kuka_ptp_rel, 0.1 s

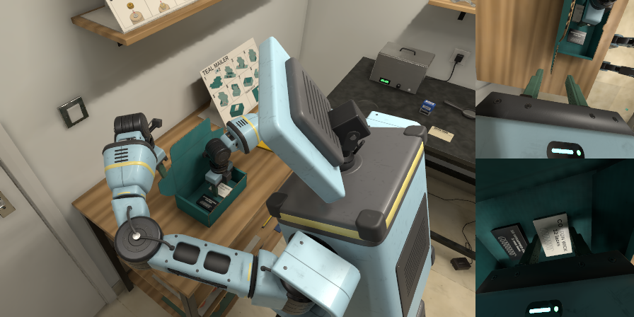R joints 108 18 -102 85 84 -76 68, 515 -61 817, -1 -1 -100, 2 -100 1, 54. L joints 120 28 -78 74 99 -96 -42, 593 147 1059, 0 -21 -98, -100 -1 0, 45. Torso joints 421. Base. Camera 1 549 1802, 40 -57 -72, -81 -58 1

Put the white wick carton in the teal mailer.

R: GRIP(70.5)
